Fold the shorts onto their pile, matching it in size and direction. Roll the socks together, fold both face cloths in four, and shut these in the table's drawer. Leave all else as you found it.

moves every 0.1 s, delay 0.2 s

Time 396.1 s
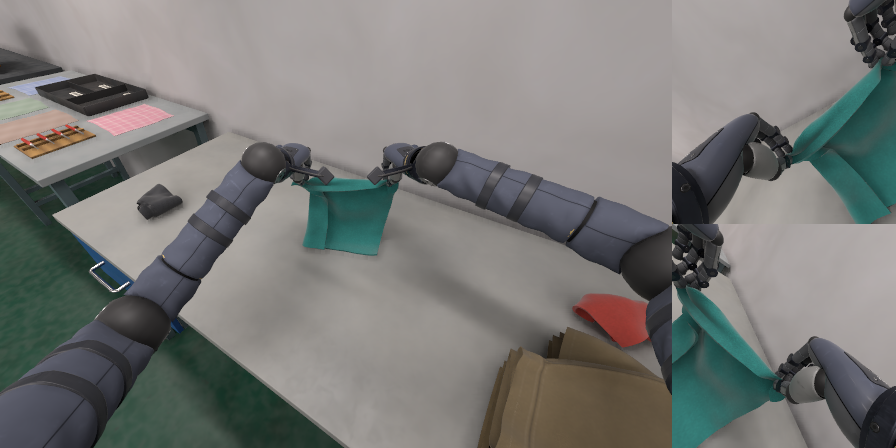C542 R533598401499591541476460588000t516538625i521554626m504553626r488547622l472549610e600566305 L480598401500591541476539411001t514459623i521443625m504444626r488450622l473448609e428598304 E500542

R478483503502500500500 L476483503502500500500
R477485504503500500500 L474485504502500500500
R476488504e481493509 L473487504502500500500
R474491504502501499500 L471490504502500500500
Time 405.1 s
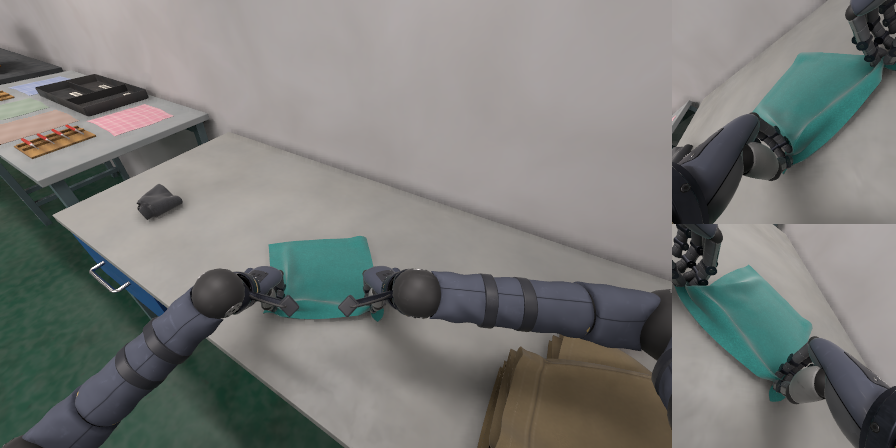C542 R522641340499600503476497597000t516538625i520554626m504553625r488547622l472549610e607584295 L468641340500600503476503403000t514459624i521443625m504445625r488450622l473448609e404620266 E500542

hold
R502502499 L499502500
R501505496t500509496i501494498m500501499r499506501l499506501 L499505497t502495497i500504498m500499499r499495501l499495501
R501508493500500500500t499494499i501509500m500512500r499513501l498515501 L499507494t501509500i500493500m500490500r499485501l498487501
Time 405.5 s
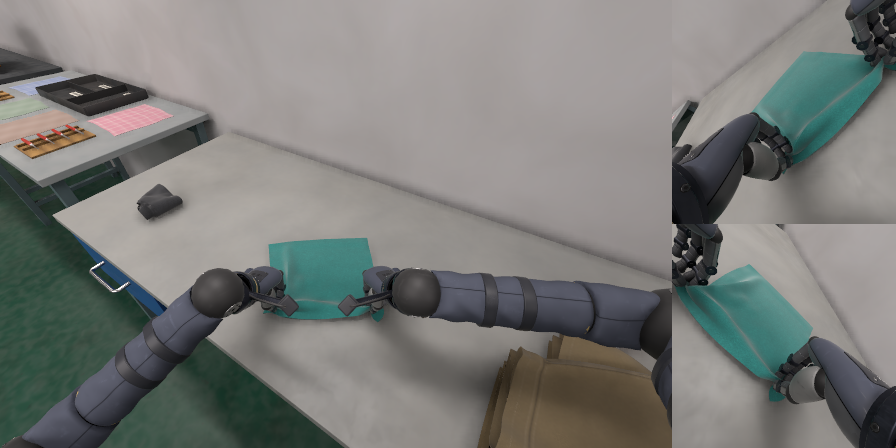C542 R522641340499600502476498597000t516538625i520554626m504553625r488547622l472549610e607584296 L468641340501600502476502403000t514459624i521443625m504445625r488450622l473448609e404620266 E500542

R501506490t499485500i501517500m500517500r500523500l500522500 L498504491t501518501i500486500m500485500r500481500l499481501
R502501489t499482500i500517499m501516500r500518500l501516499 L498500490t500519501i500485500m500486500r501486499l500487500
R502497492t499487500i500512499r501509499 L499497492i500491500m500492500r501490499l501491499
R502496495t500495500i500504499m500504500r500505499l501505499 L499496496t500505500r500495500l501495499
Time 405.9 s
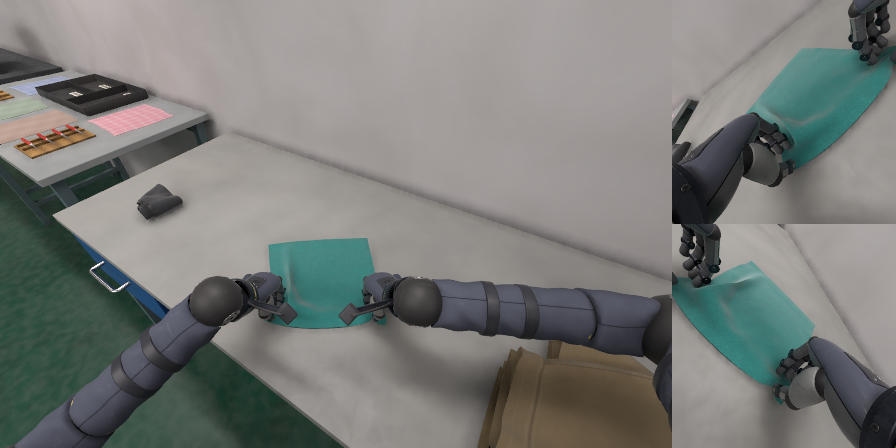C542 R522643337499600503476497597022t515529624i521565626m504566625r487565622l471567610e607585294 L467643337500600502476502403023t515471624i521433625m504433625r487434622l471432610e403621263 E500542

R501497498
Rr500503500 L500499500
hold
R499500500
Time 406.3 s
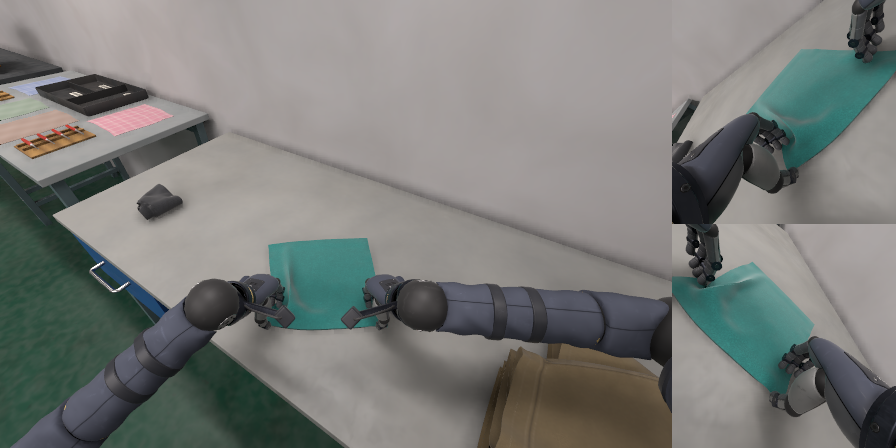C542 R523641335499600502476498597037t515521625i521572625m504572625r487572621l472574609e609585293 L467641336500600502476502403036t515479624i521428625m504428625r488427622l472425609e402621262 E500542

R499499500 L500499500
R500494501 L499494501
R501487503500501500500 L498487503500499500500
R502480506500502500500 L495480505500498500500
R504475509500503500500 L493476508500498500500
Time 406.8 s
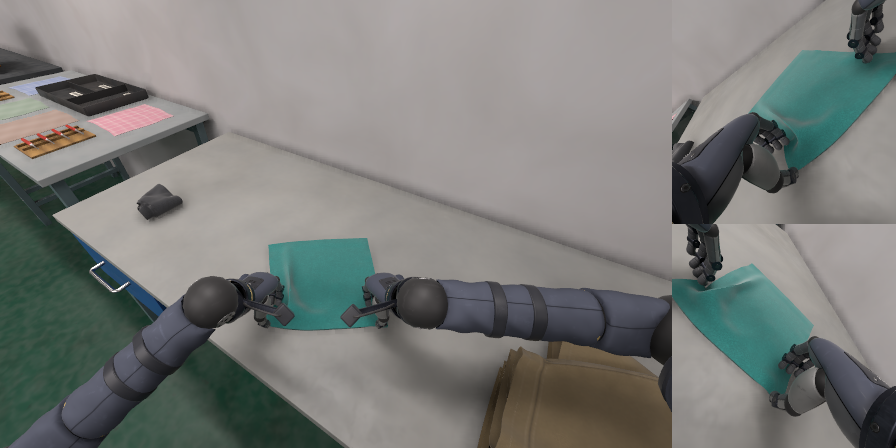C542 R523640336499600502476498597036t515521625i521572625m504572625r487573621l472574609e608584294 L467639336500600502477502403036t515479624i521428625m504428625r488427622l472425609e402620263 E500542

R507476513500503500500 L489477512500498500500
R509480516500503500500e505486502 L486480516500497500500
R512484518500503500500e505486501 L484483519500497500500
R514487520500503500500 L484487520500497500500
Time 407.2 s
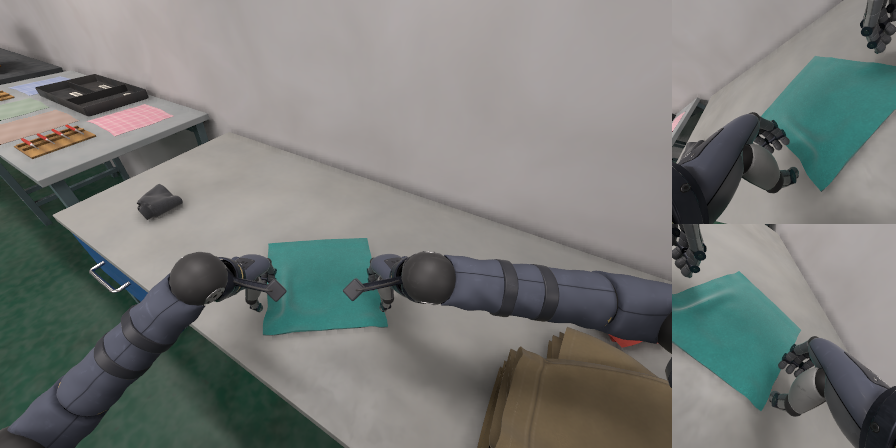C542 R525630341499600502480498598036t515521625i521572625m504572625r487573621l472574609e609580295 L463630340500600502480502402036t515479624i521428625m504428625r488427622l472425609e402618268 E500542

R514490522500503500500 L483490521500497500500
R514493521500502500500 L483493521501497500500
R511496517 L486497517
R508499512501501500500 L490499511500499500500
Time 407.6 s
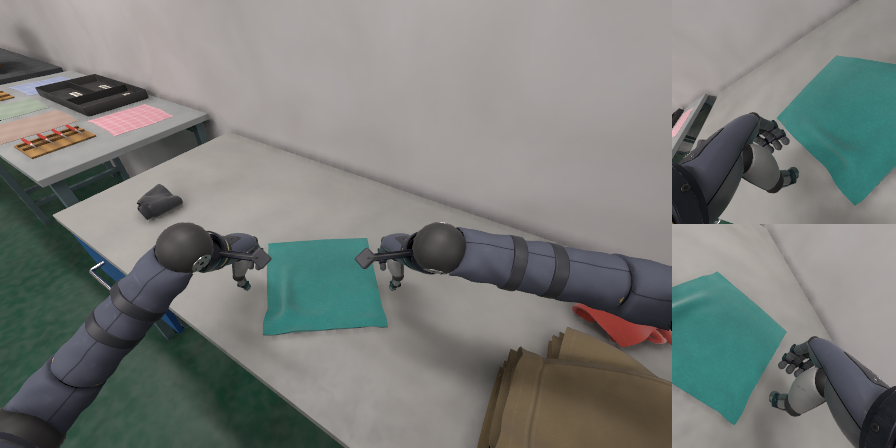C542 R530625348499600502484498599036t515521625i521572625m504572625r487573621l472574609e611575295 L456625348500600502484502401036t515479624i521428625m504428625r488427622l472425609e401614273 E500542

R505500506 L495499505
R502500501500501500500
L500500500
hold
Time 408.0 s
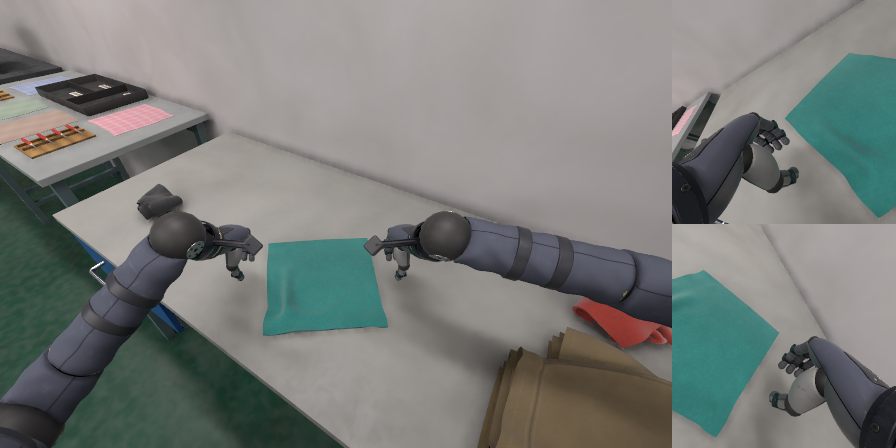C542 R534624354499600503485497599036t515521625i521572625m504572625r487573621l472574609e612574294 L452624354501600502486502401036t515479624i521428625m504428625r488427622l472425609e400612275 E500542

hold
hold
hold
R499500500
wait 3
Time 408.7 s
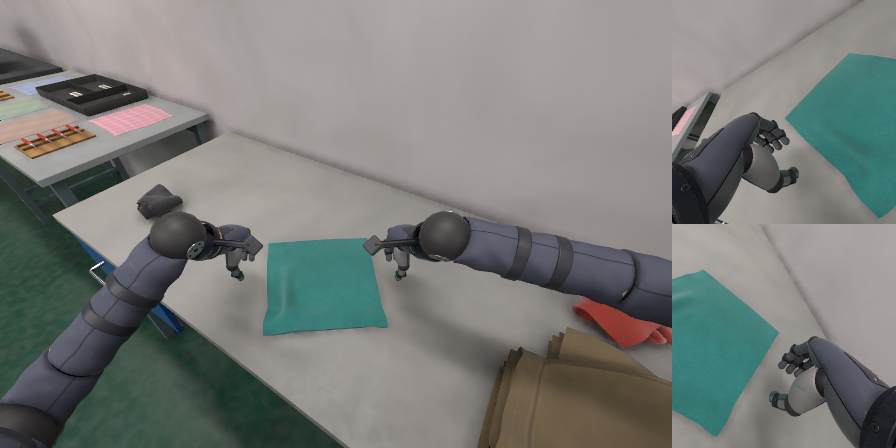C542 R534624354499600503486497599036t515521625i521572625m504572625r487573621l472574609e612574295 L452624354500600503486503401036t515479624i521428625m504428625r488427622l472425609e400612275 E500542

R497503502500499500500t500501500i500499500m500499500r500499500l500499500 L503503501t500497500r500501500l500501500
R494507505500498500500 L507506503500499500500t500492499i500503500m500501500
R490511508500497500500t500501500 L511510505t500497500i500501500
R487513511500496500500 L514513506500499500500t500501500
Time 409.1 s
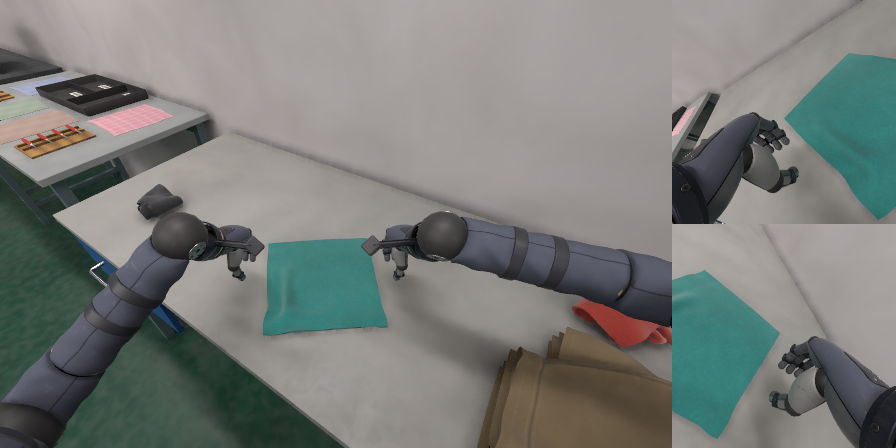C542 R533625355499600502485497599036t515521625i521572625m504572625r487572621l472574609e611575295 L453625354500600503486503401035t515478624i521428625m504428625r488428622l472426609e401612275 E500542

R487513512500496500500 L515514507500498500500
R486513511500497500500 L515514507
R486514511501497500500e487504508 L515513506501498500500
R487514511501496500500 L514513506
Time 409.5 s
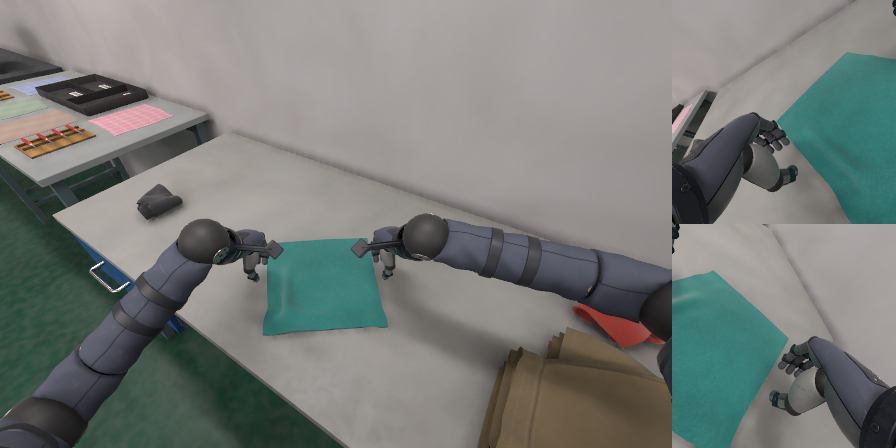C542 R528630359499600502480498598034t515522625i521571625m504571625r487572621l472574609e607577298 L459630357500600502489502401033t515477624i521429625m504429625r488428622l472426609e406615277 E500542

R490510509500497500500 L511511505500499500500
R493507505500498500500 L508507503
R497504502 L504503501
R499501500
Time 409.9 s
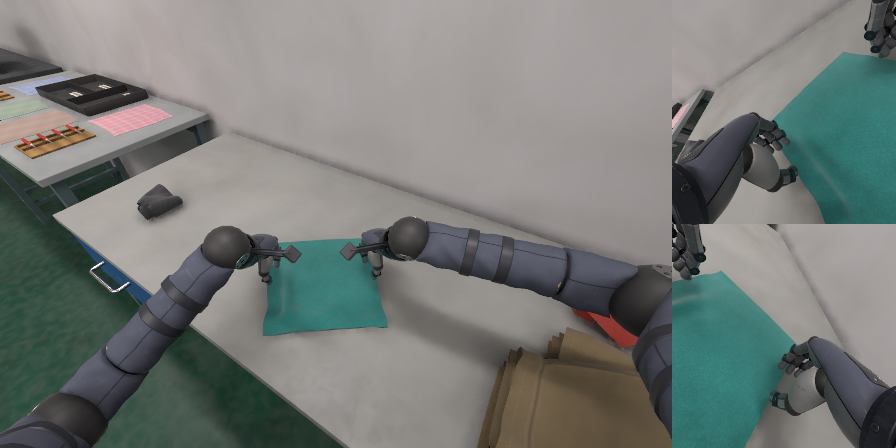C542 R523636363500600502475498597034t515522625i521571625m504571625r487572621l472574609e601579301 L464635359500600502490502400033t515477624i521429625m504429625r488428622l472426609e411617278 E500542

hold
L500500500
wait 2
R500506500 L501506500
R499513500 L501513500
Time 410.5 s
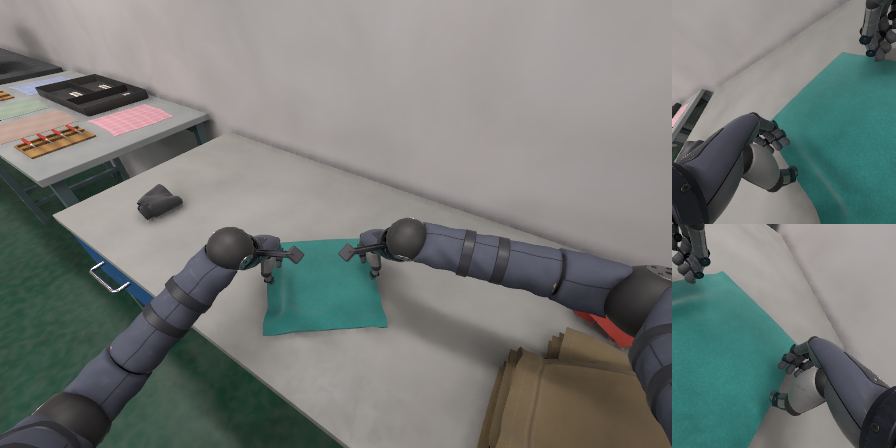C542 R522637364499600502474497597034t515522625i521571625m504571625r487572621l472574609e600580302 L465636360500600503491503400033t515477624i521429625m504429625r488428622l472426609e412618278 E500542

R498515501 L502516500500499500500e499503495
R498514501 L502515500
R499508500 L501509499
hold
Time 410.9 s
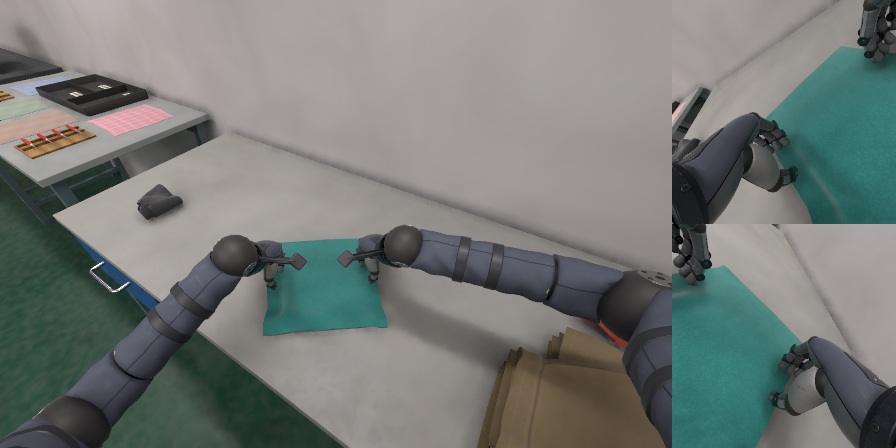C542 R521642364499600502474498597034t515522625i521571625m504571625r487572621l472574609e599582301 L466642360500600503491503400033t515477624i521429625m504429625r488428622l472426609e412619277 E500542

hold
R500500500
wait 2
R500501499 L500500500
R500502499 L500501500
R500503500
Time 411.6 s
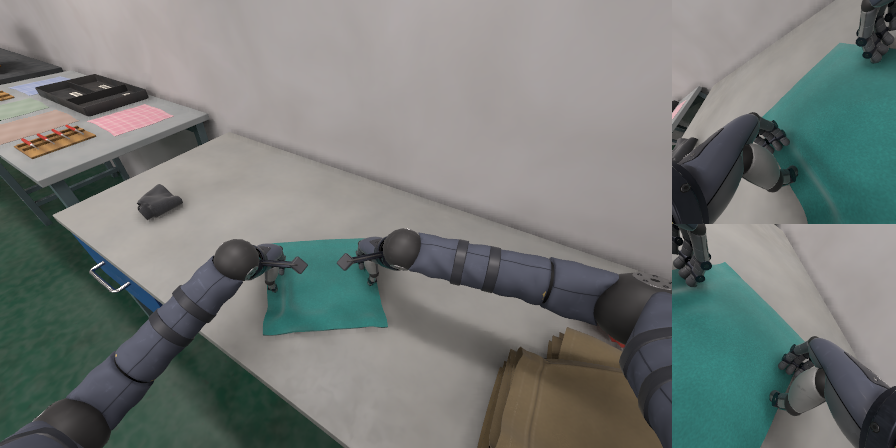C542 R521643364499600502474497597034t515522625i521571625m504571625r487572621l472574609e599583301 L466643359500600503491503400033t515477624i521429625m504429625r488428622l472426609e412619276 E500542

R500504500 L500501500
R500504500 L500502500
R500504500
hold
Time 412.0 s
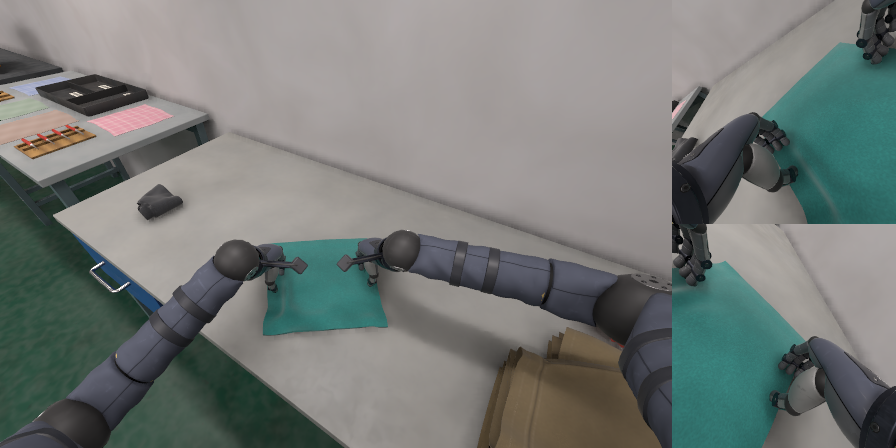C542 R521644364499600503474497597034t515522625i521571625m504571625r487572621l472574609e598584301 L466644360500600503491503400033t515477624i521429625m504429625r488428622l472426609e412619276 E500542

L500502501t500501500
Rt500501499
hold
Rt499501500 Lt499501501
Rt500501500r500497500l500498500 Lm500499501
Rt500507500i500497500m500498500r500494500l500495500
Rt501512498i499494499m500497499 Lt500495500i500504500m500504500r500506500l500505500
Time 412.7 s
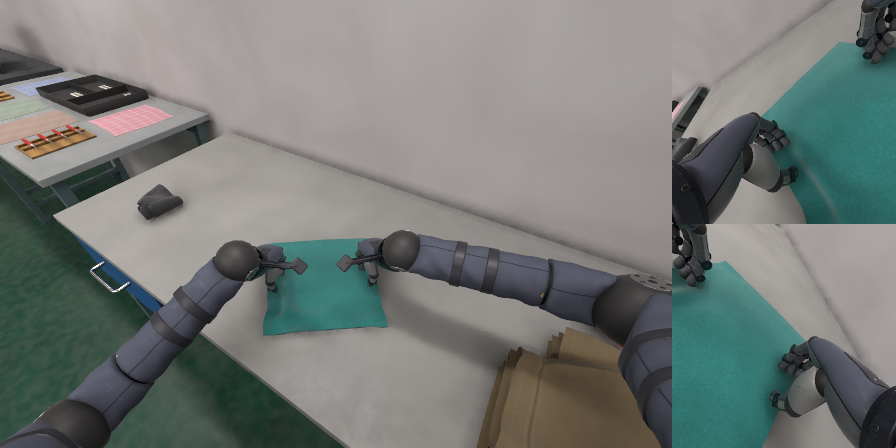C542 R521644365499600503474497597034t515522624i521571625m504571625r487572621l472574609e598584302 L466644360500600503491503400033t515477624i521429625m504429625r488428622l472426609e412619276 E500542

R500504500t501512498i499494499m500496499l500496500 L500502501t500494500m500505500
R500504501t501509498i500495499m500496499r500497500l500497500 Li500504500m500505500r500506500l500505500
Ri500496499m500497500r500497500l500497500 Lt500494500i500504500m500505500r500506500l500505500
R500504500i500497500r500497500l501497500 Lt500495500i500504500m500505500r500506500l500505500
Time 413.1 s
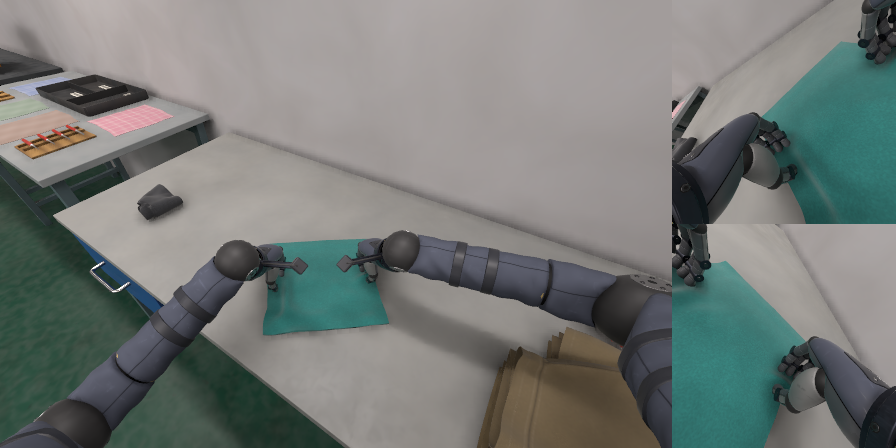C542 R521644365499600503474497597021t516531623i521566624m504568624r487566621l472569609e598584302 L466644360500600503491503400028t515474625i521432625m504432625r488433622l472430609e412619276 E500542

Rm500498500r500498500 Lt500495500i500504500m500505500r500506500l500505500
Ri500498500r500498500l500498500 Lt500494500i500504500m500505500r500506500l500505500
R501504499m500498501r500498500l500498500 Lt500494500i500504500m500505500r500506500l500505500
R501505499t500501501i500498500l500498500 Lt500494500i500505500m500505500r500506500l501505500
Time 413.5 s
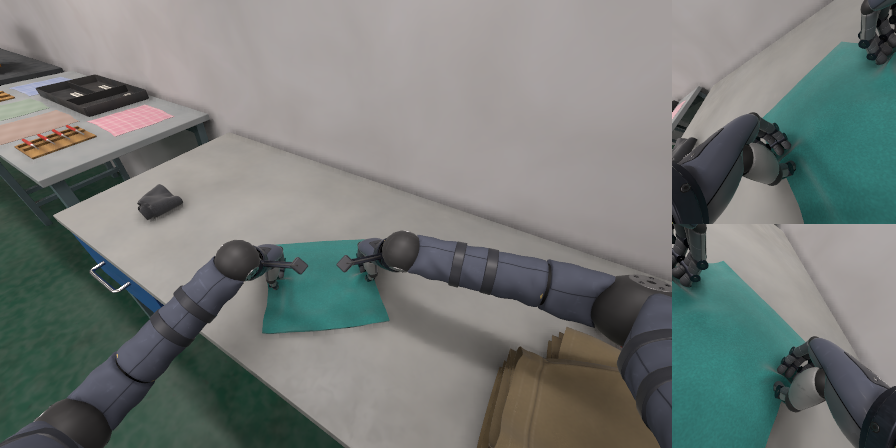C542 R521644365499600503474497597014t516535622i521563624m504565624r487563621l473565609e598584302 L466644360500600503491503400017t515469625i521436625m504438625r488440622l472436609e412619276 E500542

L500503501t500494499i500505500m500505500r500506500l501505500
Rt500502500i500498500m500499500r500499500l500498500 Lt500493499i500505500m500506500r500506499l500505500
R500505500t500503500i500497500m500498500r500498500l500498500 Li500505500m500506500r500506499l500505500
R500504501l500498500 L500503501i500506500m500506500l500505500
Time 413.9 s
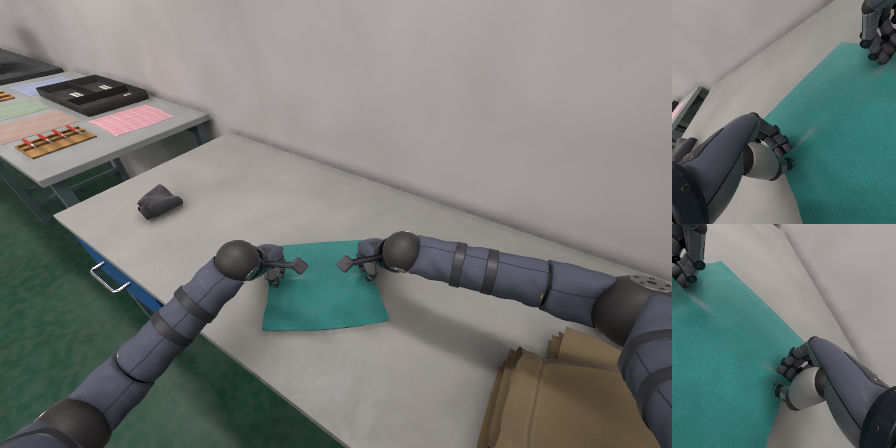C542 R521644365499600503474497597011t516536622i521561624m504563624r487561621l473563609e598585302 L466644360500600503491503400005t515463625i521442626m504444626r487448622l473443609e412619277 E500542

R500504501m500498500r500498500 L500503502t501498499i500507499r500502500l500505500
Rt500502499i500497499m500498500r500497500l500498500 Li500508499m500501499l500504500
R500504501m500498500l500498500 L500503501i500508498
Lt500494499i499504499m500503499
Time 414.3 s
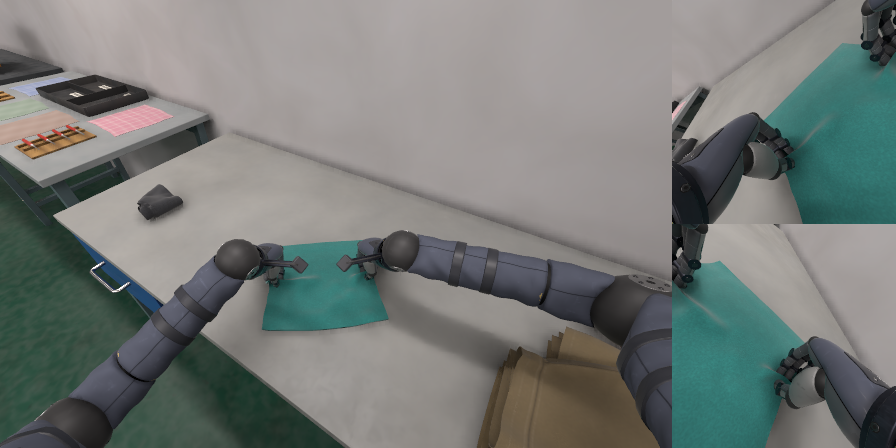C542 R521644365499600503474497597007t516538622i521559624m504561624r487559621l472560609e598584302 L466644361500600503491503400002t515465626i521446626m504448627r487453621l472449609e412619277 E500542

Rt500502500i500498500 Lt501489497i499504498m501505499
Lt501484495i499506497m501505498
R500505500 Li499507497m501505498
Rt500503499m500499500r500499500l500499500 L499504501
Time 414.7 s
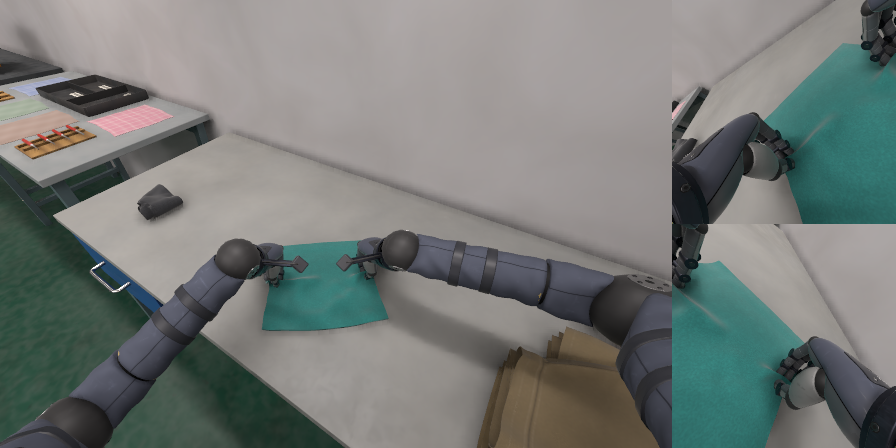C542 R521644366499600503474497597005t516538622i521558624m504560624r487556621l472559609e598584302 L466644361500600503491503400002t515465626i521447626m504449626r487453621l472451609e413619277 E500542

Ri500498499
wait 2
R501501499t500507498i500496499m500498500 L500499500t502480493i499510496m500507497
R501496499t500508498i500495499 L500495500i499511496
R501488499 L499488499t502479493
R501481498t500508497i500494498m500497499r500499500l500499500 L499481498
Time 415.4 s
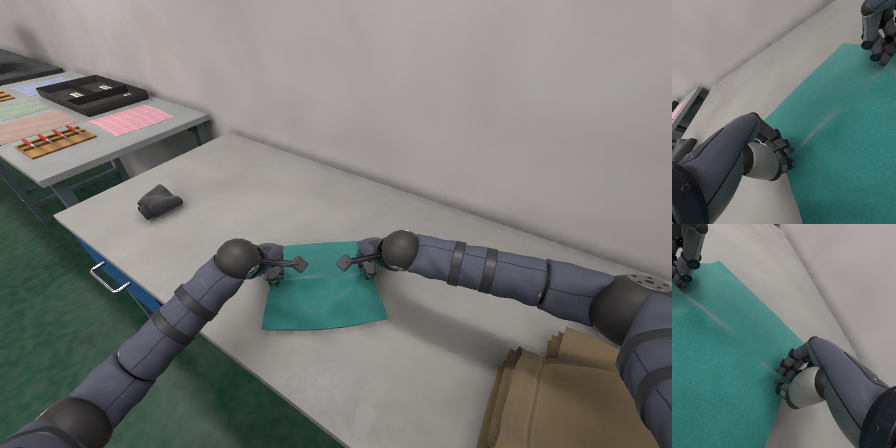C542 R521644366499600503474497597005t516539622i521558624m504559624r487556621l472558609e598584302 L466644361500600503491503400001t515464625i521447626m504448626r487453621l472451609e413619277 E500542

R500478497t500509497i500493498l500498500 L500479497
R500478498 L500480498501501500500
R501480498501500500500r500499500 L499480499
R500480498502500500500 L499480498502500500500
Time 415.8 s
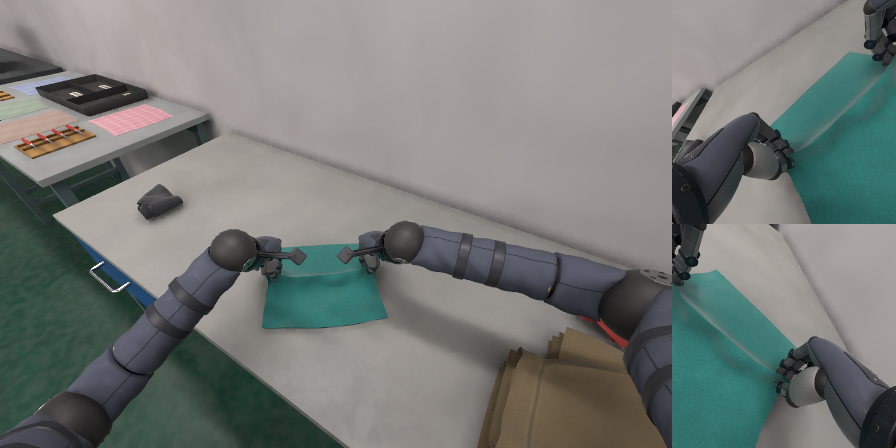C542 R521637364499600503474497597002t516540622i521558625m504557624r487555621l472557609e599581302 L466637360500600503491503400001t514463625i520447626m504448627r487453621l472451609e412618279 E500542

R500479498502500500500i499493498m500497500r500499500 L500480498
R500479498502500500500t500509497e504489501 L500480498502500501500
R500480498502500500500i499492498r500499500l500499500e504489501 L500480498502500501500
R500480498502500500500t501510497m501497499r500499500e504489501 L499480498502500500500
